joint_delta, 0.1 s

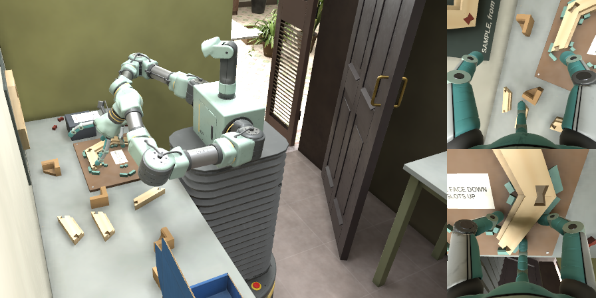R joints 99 69 -95 134 -120 108 -29, 350 -305 29, 1 2 -100, -51 -86 -2, 61, tips 0 -42 147, 30 21 145, -30 21 145. L joints 96 15 -71 109 -149 109 -82, 528 -59 193, 55 -32 -77, -69 -69 -21, 137, tips 0 77 147, 66 -38 147, -66 -38 147. Torso joints 265. Base. Camera 703 1248 1013, -40 -74 -55, -89 45 5

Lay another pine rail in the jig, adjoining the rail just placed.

R514498507496510515492532t500493500i520507501m478507501 L502536493495543493438482t500490500i491505500m509505500 B500500500
